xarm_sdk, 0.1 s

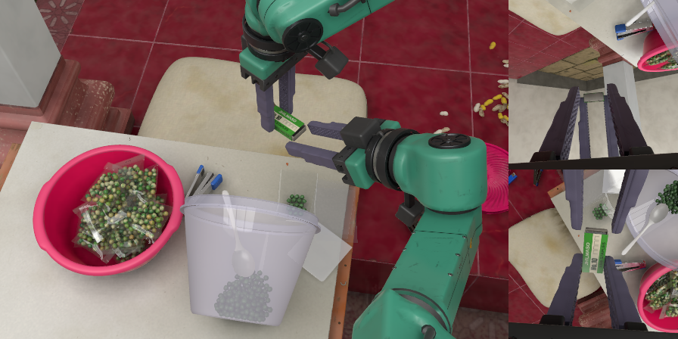R 438 -311 578, -2 1 -100, 56 83 0, 27. L 394 -281 571, 68 -47 -56, 56 83 0, 35. Camera 367 147 1198, 12 -50 -85, -99 -16 -4
right.set_servo_cartesian([437.8, -310.6, 578.4, -180.0, -1.3, 146.2])
right.set_gripper_position(282)
left.set_servo_cartesian([393.9, -280.9, 570.7, -179.9, 55.9, 146.0])
left.set_gripper_position(367)

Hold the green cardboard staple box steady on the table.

right.set_gripper_position(267)
left.set_servo_cartesian([393.8, -281.1, 570.6, -179.8, 55.9, 146.0])
